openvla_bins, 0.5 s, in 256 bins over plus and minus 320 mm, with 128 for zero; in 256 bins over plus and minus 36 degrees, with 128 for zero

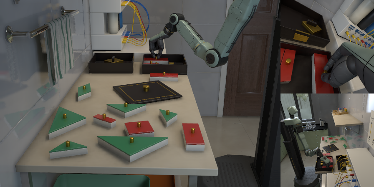R 98 -234 2019, -1 94 35, -83 -20 52, 1, tips 20 41 148, 22 68 150, 8 54 76, -13 51 68. Base. Camera 1332, 0 -94 -34

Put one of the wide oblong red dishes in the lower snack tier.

128 129 129 128 128 128 0 128 126 129 128 130 129 128 128 128 128 128 128 128 128 128
